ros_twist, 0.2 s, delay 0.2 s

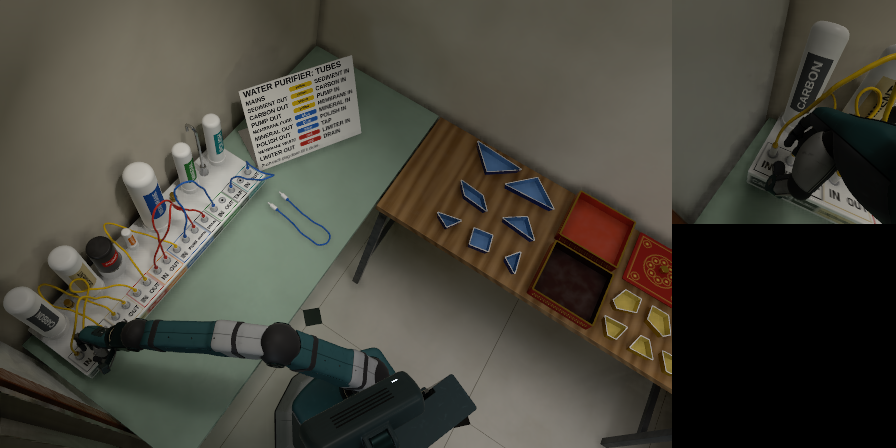R 521 591 124, -12 43 -90, 94 35 4, 15, tips 17 26 107, 17 68 108, 6 43 74. Base. Camera -12 351 1580, 32 -33 -89, -56 -82 11

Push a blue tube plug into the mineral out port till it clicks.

twist: {linear: {x: -0.028, y: -0.214, z: -0.002}, angular: {x: 0.04, y: 0.03, z: -0.24}}
gripper: {position: 0.015}
thumb: {thumb_x: 0.000, thumb_y: 0.000, thumb_z: 0.000}
index: {index_x: 0.000, index_y: 0.000, index_z: 0.000}
middle: {middle_x: 0.000, middle_y: 0.000, middle_z: 0.000}
cmd_vel: {linear: {x: 0.000, y: 0.000}, angular: {z: 0.00}}
